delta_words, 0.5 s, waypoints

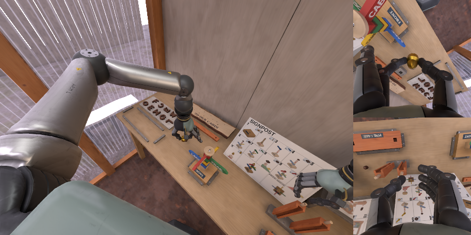R 468 542 128, -19 98 -5, -69 -9 72, 27, tips 0 -23 145, 23 21 147, 0 22 147, -23 22 147. L 37 574 400, 4 100 -3, -100 4 -1, 20, tips 0 21 144, 23 -85 142, 0 -17 146, -23 -79 145. Base. Camera 832, 0 73 69, 100 0 0

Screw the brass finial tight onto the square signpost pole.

R right 1 down 1 tipaway 0 open 1t500500500i500500500m500500500r500500500 L right 106 up 33 near 49 tipnear 1 tipright 1 close 14t500486495i500500500m500521491r500500500 B500500500
